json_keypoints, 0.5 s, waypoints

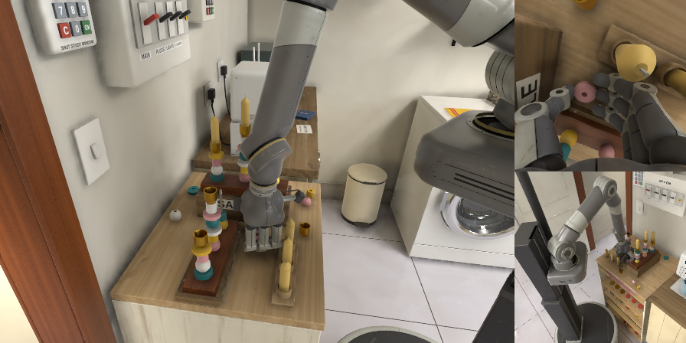R 415 303 15, 12 -7 -99, -85 50 -14, 35, tips 0 -57 176, 30 -3 167, 0 1 171, -30 -4 167. Base. Camera -44 728 564, 65 -59 -48, -66 -75 2
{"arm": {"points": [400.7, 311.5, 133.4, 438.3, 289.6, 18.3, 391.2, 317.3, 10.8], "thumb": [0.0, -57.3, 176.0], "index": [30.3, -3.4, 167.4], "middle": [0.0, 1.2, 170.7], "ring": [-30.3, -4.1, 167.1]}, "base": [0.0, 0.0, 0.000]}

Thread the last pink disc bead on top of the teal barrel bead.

{"arm": {"points": [402.4, 313.2, 155.5, 433.2, 295.8, 38.9, 397.0, 316.2, 33.9], "thumb": [0.0, -54.4, 175.6], "index": [30.3, -3.6, 167.2], "middle": [0.0, 1.8, 171.7], "ring": [-30.3, -4.3, 167.1]}, "base": [-0.1, 0.0, 0.000]}
